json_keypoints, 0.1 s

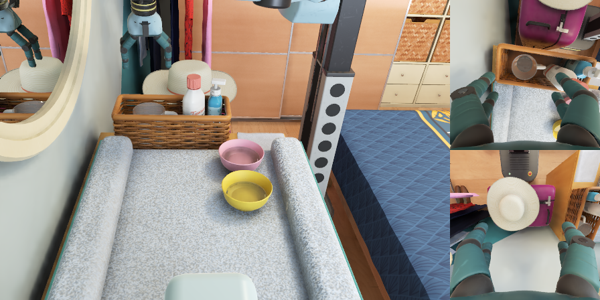R 407 62 1219, 0 0 -100, 0 100 0, 112, tips 19 -66 131, 19 66 131, -19 66 131, -19 -66 131. L 549 423 1072, 3 -15 -99, -99 -14 -1, 93, tips 19 55 131, 19 -55 131, -19 -54 131, -19 55 131. Camera 425 1445 1491, -8 -82 -57, -100 6 5
{"right": {"points": [407.3, 62.2, 1338.7, 407.0, -3.9, 1218.9, 407.0, 127.8, 1218.6], "thumb": [18.6, -65.8, 131.2], "index": [18.6, 65.7, 131.2], "middle": [-18.6, 65.7, 131.2], "ring": [-18.6, -65.7, 131.2]}, "left": {"points": [546.1, 440.5, 1190.4, 493.1, 414.7, 1071.5, 605.5, 430.8, 1072.0], "thumb": [18.6, 55.0, 130.8], "index": [18.6, -54.7, 131.1], "middle": [-18.6, -54.3, 131.2], "ring": [-18.6, 54.8, 131.4]}}

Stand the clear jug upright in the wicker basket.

{"right": {"points": [407.2, 62.5, 1338.7, 407.1, -3.5, 1218.8, 407.2, 128.2, 1218.6]}, "left": {"points": [546.8, 437.8, 1212.8, 492.7, 415.1, 1093.6, 605.2, 431.2, 1093.8], "thumb": [18.7, 55.6, 130.8], "index": [18.6, -55.3, 131.1], "middle": [-18.6, -55.0, 131.3]}}
